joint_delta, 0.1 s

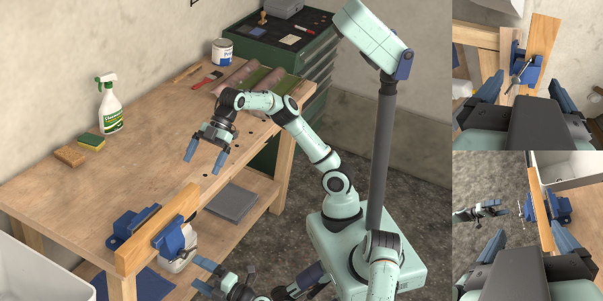R joints 32 29 88 68 -47 70 -8, 466 -80 287, 51 49 -71, 69 -72 -1, 94. L joints 64 63 83 100 36 14 -33, 516 154 74, 69 -72 0, 0 0 100, 94. Torso joints 250. Camera 747 1140 1268, -23 -77 -59, -97 23 7

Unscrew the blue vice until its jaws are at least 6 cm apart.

done
